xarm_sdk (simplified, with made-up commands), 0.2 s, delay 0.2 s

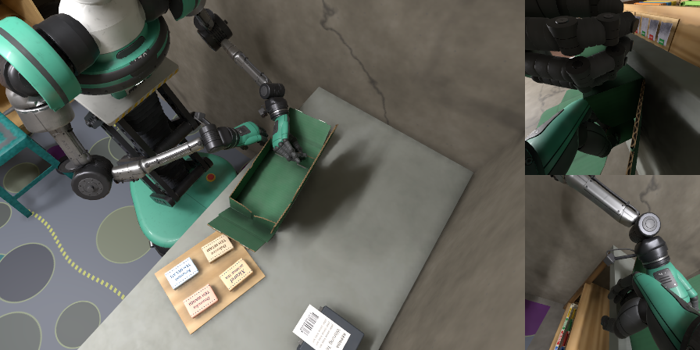R 351 136 824, 5 21 -98, 23 95 21, 31, tips 15 24 125, 21 70 125, 4 70 125, -12 70 122, -28 72 109. L 520 171 854, 89 10 -45, -10 99 1, 0, tips 16 -39 123, 22 -51 125, 4 -51 125, -12 -48 121, -28 -88 110. Base. Camera 754 -345 1755, -28 38 -88, 80 61 1
right.set_servo_cartesian([351.4, 135.7, 823.5, 167.8, 0.1, 166.2])
right.set_gripper_position(274)
right.move_thumb(15.3, 23.9, 124.6)
right.move_index(20.8, 70.0, 125.4)
right.move_middle(4.0, 69.8, 125.0)
right.move_ring(-12.1, 70.1, 121.6)
right.move_little(-27.6, 71.9, 109.2)
left.set_servo_cartesian([519.8, 171.3, 854.2, 178.3, 63.1, -175.8])
left.set_gripper_position(0)
left.move_thumb(16.0, -38.9, 122.9)
left.move_index(22.0, -50.9, 125.2)
left.move_middle(3.7, -50.8, 124.8)
left.move_ring(-11.8, -47.7, 121.4)
left.move_little(-28.1, -88.3, 109.6)
base.move(0.0, 0.0, 0.0)

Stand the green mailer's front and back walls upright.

right.set_servo_cartesian([351.8, 135.8, 823.1, 168.0, -0.2, 166.2])
right.set_gripper_position(275)
right.move_thumb(15.4, 23.8, 124.6)
right.move_index(20.8, 69.7, 125.5)
right.move_middle(4.7, 70.2, 125.5)
right.move_ring(-12.2, 70.1, 121.6)
right.move_little(-28.7, 72.6, 109.2)
left.set_servo_cartesian([514.7, 170.5, 849.2, 178.3, 70.4, -175.8])
left.move_thumb(16.1, -67.1, 108.8)
left.move_index(18.6, -31.2, 115.2)
left.move_middle(5.0, -42.1, 119.8)
left.move_ring(-10.8, -41.9, 118.6)
left.move_little(-28.0, -88.9, 109.7)
base.move(0.0, -0.1, 0.0)
